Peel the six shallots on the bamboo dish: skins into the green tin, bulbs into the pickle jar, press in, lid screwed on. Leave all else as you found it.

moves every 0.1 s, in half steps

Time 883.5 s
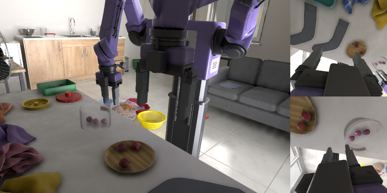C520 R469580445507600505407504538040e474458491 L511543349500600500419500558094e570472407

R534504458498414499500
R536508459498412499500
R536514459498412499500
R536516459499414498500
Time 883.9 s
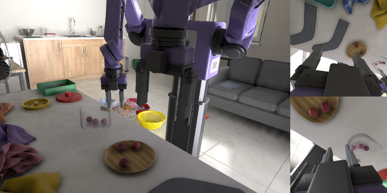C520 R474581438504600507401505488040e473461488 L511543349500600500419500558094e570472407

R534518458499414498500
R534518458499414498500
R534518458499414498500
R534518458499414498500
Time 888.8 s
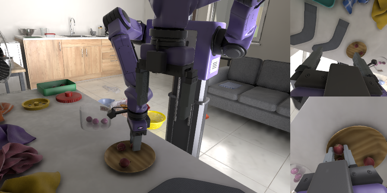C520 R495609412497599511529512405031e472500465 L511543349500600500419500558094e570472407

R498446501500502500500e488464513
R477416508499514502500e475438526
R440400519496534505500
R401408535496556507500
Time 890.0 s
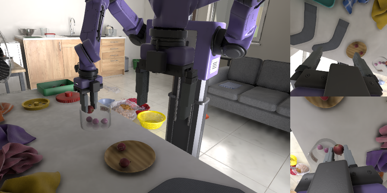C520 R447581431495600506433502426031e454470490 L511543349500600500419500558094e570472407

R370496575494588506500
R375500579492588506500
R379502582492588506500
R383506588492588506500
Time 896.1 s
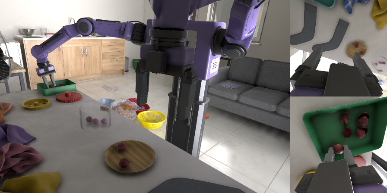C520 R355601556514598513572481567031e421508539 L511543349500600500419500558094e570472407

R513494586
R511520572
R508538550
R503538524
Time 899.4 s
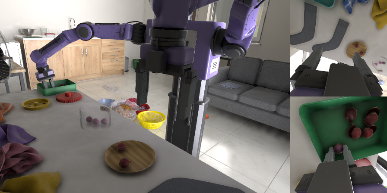C520 R355608552514598513572481567029e420514537 L511543349500600500419500558094e570472407

R500500500500500500509
hold
hold
hold
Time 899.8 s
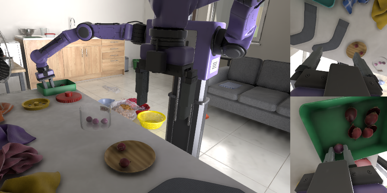C520 R355608552514598513572481567029e420514537 L511543349500600500419500558094e570472407

hold
hold
R501464498
R504428493
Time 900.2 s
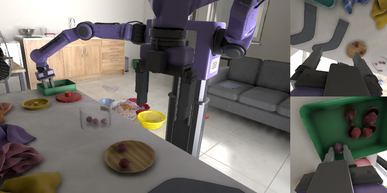C520 R354606552514598513572481567029e420513537 L511543349500600500419500558094e570472407

R515400465498502501500
R533398435498506501500
R550420398497510503500
R562448373497512503500
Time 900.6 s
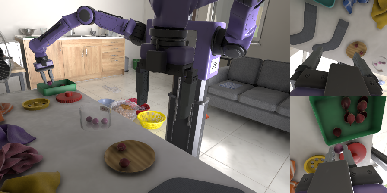C520 R360591541512599511574484565029e423494534 L511543350500600500419500558094e570472407

R573472357495514503500
R579482353493514502500
R585484354493514502500
R590482358493514502500
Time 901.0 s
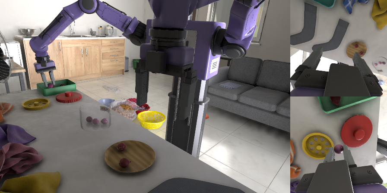C520 R372587517511599507579487560029e430480523 L511543349500600500419500558094e570472407

R595482360493514504500
R601484364493514504500e554444446
R608484368493514502500e558448449
R612484373491514501500e561452450
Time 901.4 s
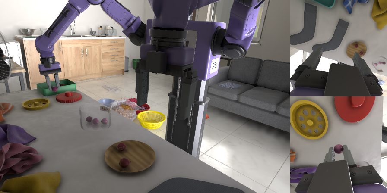C520 R389585495509600502584491553029e438471513 L511543349500600500419500558094e570472407

R617484379491514501500e566454449
R620484382491514501500
R625484388493512502500
R629484393493512502500
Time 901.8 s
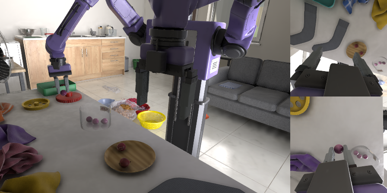C520 R408582475507600497588495547029e450463504 L511543349500600500419500558094e570472407

R634488399493514502500
R638490404491514501500
R642494412492514500500
R643500416492512500500
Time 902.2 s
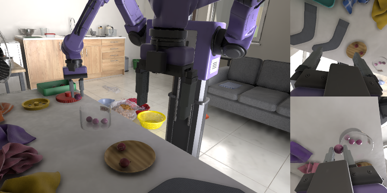C520 R431580460505600493592498540029e464458497 L511543349500600500419500558094e570472407

R639518423494512500500
R626542430494510500500
R591586450496508501500
R553620470
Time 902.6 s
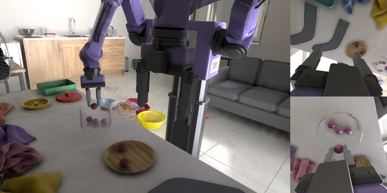C520 R450588449504599490594500535029e474460489 L511543349500600500419500558094e570472407

R521632487
R506618495
R500578500
hold
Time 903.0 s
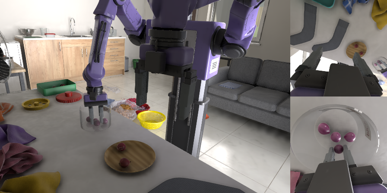C520 R451606448504599489594500535029e466473480 L510543349500600500419500558094e570472407

hold
R500502500498500499500
hold
hold
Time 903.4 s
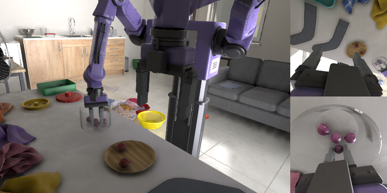C520 R451607448504599489594500535029e465474480 L511543349500600500419500558094e570472407

hold
R500500500500500500510
hold
hold
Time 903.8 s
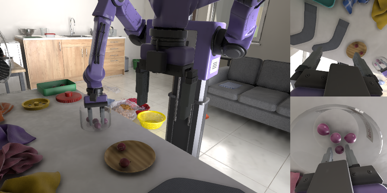C520 R451607448504599489594500535039e464474480 L511543349500600500419500558094e570472407

hold
R500480500
R500444500
R500400500
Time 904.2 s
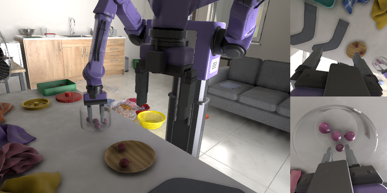C520 R451602448504599488594500535039e466472481 L511543349500600500419500558094e570472407

R502366499e568410559
R514362483499486502500e575418556
R531384453499462504500e572444539
R549422421500438506500e556478507
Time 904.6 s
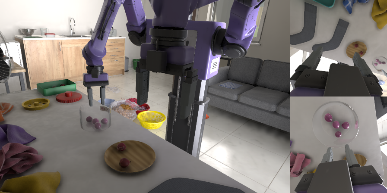C520 R454581444504599488589502545039e477458490 L511542350500600500419500558094e570472407

R562464394500422508500e536508480
R570496381497414510500e507528463
R572518380497412510500e494546450
R572530380495410509500e481556446
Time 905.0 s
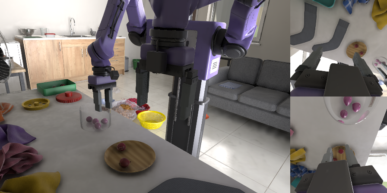C520 R465580425504599490558506581039e481461485 L511543349500600500419500558094e570472407

R572536380495410509500e476568442
R572538380495410509500e468578442
R572540380495412509500e470590443
R573540378493412508500e470604443
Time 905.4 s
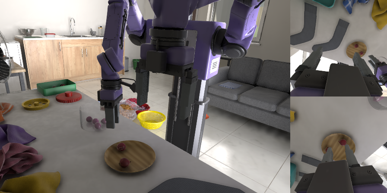C520 R477586406504599490510510599039e477474475 L511543349500600500419500558094e570472407

R572542380493412508500e476620442
R562552394493422508500e485626447
R546566420496440507500e490626457
R528564450497462503500e494600473
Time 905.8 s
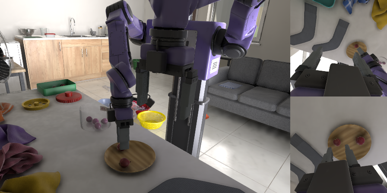C520 R487595389504599490468511594039e474493466 L511543349500600500419500558094e570472407

R513544477e494562486
hold
hold
hold
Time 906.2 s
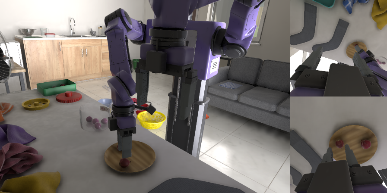C520 R488599387505599489463512592039e473501464 L511543349500600500419500558094e570472407

hold
R501522498500502500500
R501542498500504500500e502534494
R502556501500506500500e498548493
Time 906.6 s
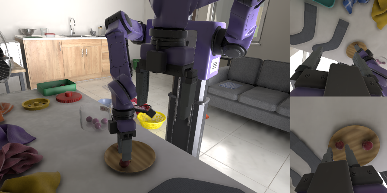C520 R488603387505599489464512593039e474503464 L511543349500600500419500558094e570472407

R502556501499508502500e499546496
R500540500
hold
hold
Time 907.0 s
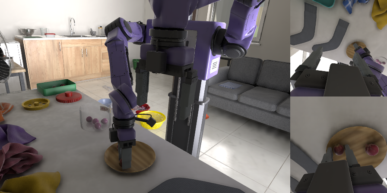C520 R488609387503599489467512594039e474510463 L511543349500600500419500558094e570472407

hold
hold
R499500502500500500497
hold
R500500500500500500497
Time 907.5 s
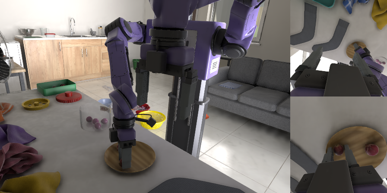C520 R488609387503599489467512594036e474510463 L511543349500600500419500558094e570472407

R500498500
R502498501500500500497
hold
R500500500500500500497
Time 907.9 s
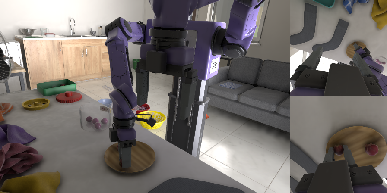C520 R488609387503599489467512594031e474509463 L511543349500600500419500558094e570472407

hold
hold
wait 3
R499482502
R498448501
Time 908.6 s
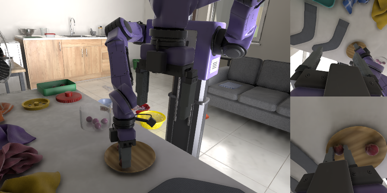C520 R488609387503599489467512594031e474509463 L511543349500600500419500558094e570472407

R477422514500504500500
R444416533501510498500
R407434557501516498500
R380460572501520498500e420428555
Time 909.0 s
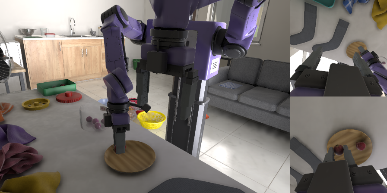C520 R481597391503599489471512595031e468496467 L511543349500600500419500558094e570472407

R365482580502522499500e419446559
R359494584502522499500e419462561
R360498587502524501500e424466564
R365498590502524501500e427470568
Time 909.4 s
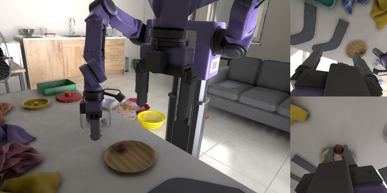C520 R458594404502599489483512598031e454488477 L511543349500600500419500558094e570472407

R368496595502524501500e432472571
R371496600502524501500e437474575
R373496605502524501500e443476577
R379498607502524501500e446480580
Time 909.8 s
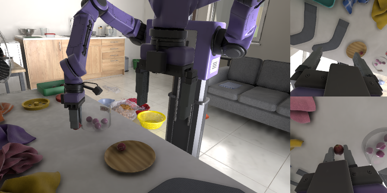C520 R437594421501599489497511599031e443484490 L511543349500600500419500558094e570472407

R382498610502524501500e449484583
R386496613502524501500
R388498618502526501500
R391496621502526501500
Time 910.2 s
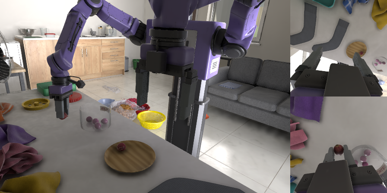C520 R418593439499599489511511599031e435481504 L511543349500600500419500558094e570472407

R396496627502526501500e467492592
R402496629502526501500e470496597
R407498633502526501500
R412498636500524500500
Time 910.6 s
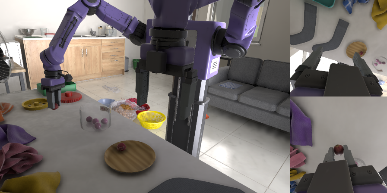C520 R401593460497599490526510596031e430480520 L511543349500600500419500558094e570472407

R415498639500524500500
R421496641500524500500e495502599
R426496645501526502500e499506598
R432496646501526502500
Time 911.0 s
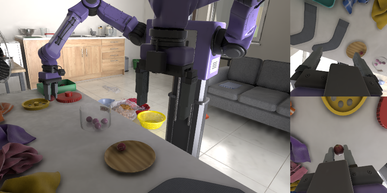C520 R387592483496599490539511592031e429480536 L511543349500600500419500558094e570472407

R435496650501526502500
R437496650500524500500
R441498651500524500500
R445498652500524500500e514494542
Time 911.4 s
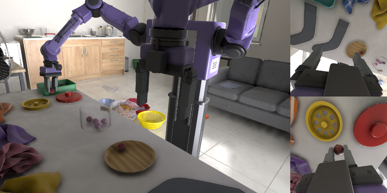C520 R377592508495599490551511585031e431482551 L511543349500600500419500558094e570472407

R450498654502524501500e514484517
R454494657501524502500e512480502
R460494657501524502500e508488500
R465496661499524502500e504496501
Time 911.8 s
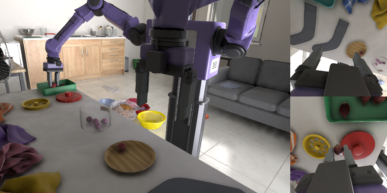C520 R369592534493599491563511577031e433480554 L511543349500600500419500558094e570472407

R471510654499522502500e493512502
R474532645499520502500e482534505
R482560612502516501500e474554503
R489582570502510501500e470568503
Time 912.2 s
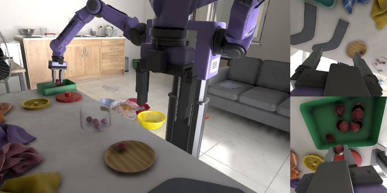C520 R365596558492599491571512569031e431484555 L511543350500600500419500558094e570472407

R495584530
R500572508
R500548500
hold
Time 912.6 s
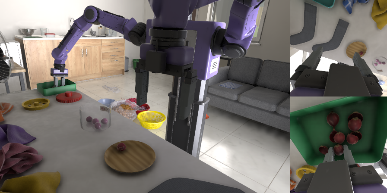C520 R364608562492599492573512568031e427494556 L511543349500600500419500558094e570472407

hold
hold
hold
hold
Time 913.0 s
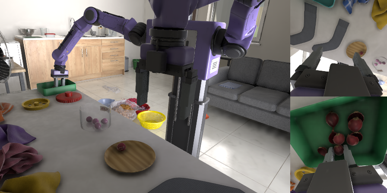C520 R364609561491599492573512568031e427494556 L511543349500600500419500558094e570472407

hold
R500500500500500500505
hold
hold
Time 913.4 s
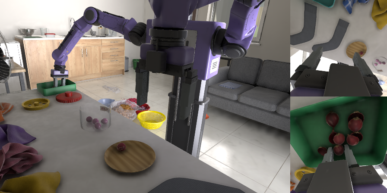C520 R364609561491599492573512568036e427495556 L511543349500600500419500558094e570472407

hold
R501498498506500494500
R501494496523500474500e482526469
R499490496541500456500e474552450
